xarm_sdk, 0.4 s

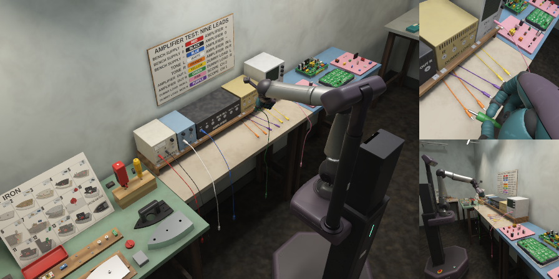R 518 -24 1028, 29 20 -94, 26 -96 -12, 1, tips 18 34 107, 19 54 108, 7 45 63, -10 43 56, -22 42 51. Base. Camera -483 1051 2113, 60 -46 -65, -65 -76 -6
arm.set_servo_cartesian([518.4, -24.1, 1028.2, -172.8, -19.1, 12.9])
arm.set_gripper_position(5)
arm.move_thumb(17.9, 34.1, 106.6)
arm.move_index(18.7, 53.9, 108.4)
arm.move_middle(6.6, 45.4, 62.8)
arm.move_ring(-10.0, 43.3, 56.1)
arm.move_little(-22.0, 41.5, 50.9)
base.move(0.0, 0.0, 0.0)

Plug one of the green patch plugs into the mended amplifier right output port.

arm.set_servo_cartesian([578.4, -41.8, 945.1, -176.1, -23.1, 2.3])
arm.set_gripper_position(4)
arm.move_thumb(18.0, 39.0, 103.6)
arm.move_index(20.0, 46.8, 104.2)
arm.move_middle(6.6, 45.4, 62.7)
arm.move_ring(-10.1, 43.5, 55.8)
arm.move_little(-21.5, 41.7, 51.6)
base.move(0.0, -0.3, 0.0)
